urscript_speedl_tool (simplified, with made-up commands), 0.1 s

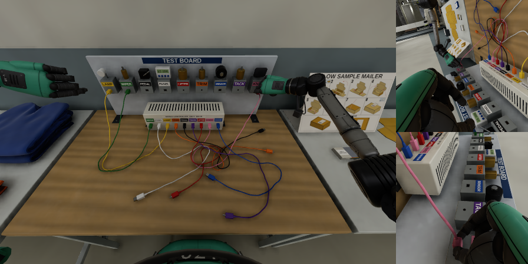R 292 360 601, -6 62 78, -98 -16 6, 1, tips 13 36 123, 16 60 125, 7 45 63, -10 43 56, -22 42 51. L -358 216 382, 27 49 83, -94 -6 34, 12, tips 16 -28 124, 15 -65 126, 6 -43 74, -10 -40 66, -21 -39 59. Base. Head 0 43. Camera 566, 0 73 69, 100 0 0

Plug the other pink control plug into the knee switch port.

right: speedl(in_tool([-0.004, 0.000, 0.001, 0.01, -0.03, -0.05]), a=5)
right: rq_move(255)
right: set_thumb([0.000, 0.000, 0.000])
right: set_index([0.000, 0.000, 0.000])
right: set_middle([0.000, 0.000, 0.000])
right: set_ring([0.000, 0.000, 0.000])
right: set_little([0.000, 0.000, 0.000])
left: speedl(in_tool([0.000, 0.000, 0.000, 0.00, 0.00, 0.00]), a=5)
left: rq_move(224)
left: set_thumb([0.000, 0.000, 0.000])
left: set_index([0.000, 0.000, 0.000])
left: set_middle([0.000, 0.000, 0.000])
left: set_ring([0.000, 0.000, 0.000])
left: set_little([0.000, 0.000, 0.000])
set_base([0.000, 0.000, 0.00])
set_head([0.00, 0.00])
